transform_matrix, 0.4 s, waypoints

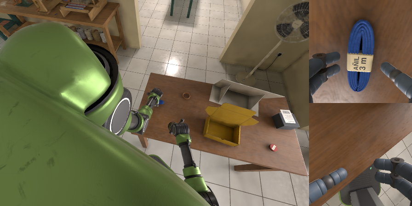R 386 108 881, 22 -25 -94, -1 -97 25, 40, tips 0 -29 129, 12 27 130, -12 28 130. L 507 433 804, 0 0 -100, 79 61 0, 65, tips 0 42 141, 12 -40 142, -12 -41 142. Base. Camera 81 48 1810, 35 34 -88, 70 -72 0
right matrix: 0.975 -0.011 0.222 0.386 0.045 -0.968 -0.248 0.108 0.217 0.252 -0.943 0.881; gripper: 0.040; thumb: 0.000 -0.029 0.129; index: 0.012 0.027 0.130; middle: -0.012 0.028 0.130
left matrix: -0.612 0.791 0.000 0.507 0.791 0.612 0.001 0.433 0.001 0.000 -1.000 0.804; gripper: 0.065; thumb: 0.000 0.042 0.141; index: 0.012 -0.040 0.142; middle: -0.012 -0.041 0.142
base: 0.000 0.000 0.000

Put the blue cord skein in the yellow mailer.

right matrix: 0.975 -0.011 0.223 0.386 0.046 -0.968 -0.248 0.107 0.219 0.252 -0.943 0.881; gripper: 0.041; index: 0.012 0.028 0.130; middle: -0.012 0.029 0.130
left matrix: -0.612 0.791 0.000 0.507 0.791 0.612 0.001 0.433 0.000 0.001 -1.000 0.794; thumb: 0.000 0.041 0.141; index: 0.012 -0.041 0.142
